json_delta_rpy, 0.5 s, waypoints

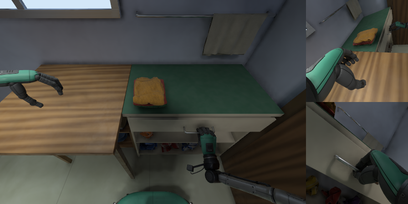R 468 -252 670, 88 1 -47, 47 1 88, 0, tips 13 43 122, 18 50 124, 4 47 123, -12 50 119, -28 52 109. L 445 375 962, 0 -25 -97, -65 74 -20, 60, tips 15 -9 125, 21 -84 125, 4 -84 125, -13 -84 121, -28 -87 109. Base. Head 0 41. Camera 141 -1 1286, 66 0 -75, 0 -100 0

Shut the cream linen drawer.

{"right": {"position": {"x": 10.0, "y": 1.9, "z": 4.5}, "rotation": {"roll": 0.2, "pitch": -0.1, "yaw": -0.2}, "thumb": {"thumb_x": 6.8, "thumb_y": 29.4, "thumb_z": -16.4}, "index": {"index_x": 1.5, "index_y": -14.8, "index_z": -7.3}, "middle": {"middle_x": 0.5, "middle_y": -4.7, "middle_z": -2.7}, "ring": {"ring_x": 0.0, "ring_y": -0.2, "ring_z": -0.1}, "little": {"little_x": 0.5, "little_y": -1.5, "little_z": -0.6}}, "left": {"position": {"x": -0.5, "y": 0.8, "z": -0.3}, "thumb": {"thumb_x": -0.2, "thumb_y": -0.6, "thumb_z": 0.0}, "index": {"index_x": -0.1, "index_y": 0.2, "index_z": 0.0}, "middle": {"middle_x": 0.0, "middle_y": 0.4, "middle_z": 0.0}, "ring": {"ring_x": 0.1, "ring_y": 0.2, "ring_z": 0.0}, "little": {"little_x": 0.3, "little_y": 0.5, "little_z": 0.0}}, "head": {"pan": -0.1, "tilt": 0.0}}
